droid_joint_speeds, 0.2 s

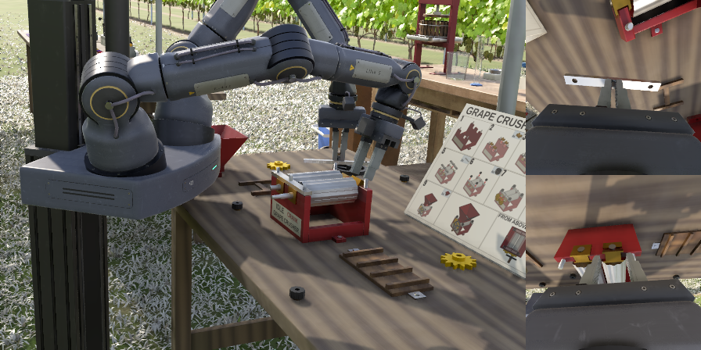R joints -24 85 34 36 -48 100 10, 510 105 130, -27 -22 -94, 63 -78 0, 44. L joints -4 32 -15 110 -20 37 -69, 431 261 122, 0 0 -100, -97 -23 0, 7. Torso joints 590. Base. Camera 678 -1339 519, -25 93 -27, 96 27 4

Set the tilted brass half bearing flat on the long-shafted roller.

[0.06, -0.01, -0.02, 0.16, 0.00, -0.11, 0.05, 0.60, 0.00, 0.00, 0.00, 0.00, 0.00, 0.00, 0.00, 1.00, 0.000, 0.000, 0.000, 0.00]
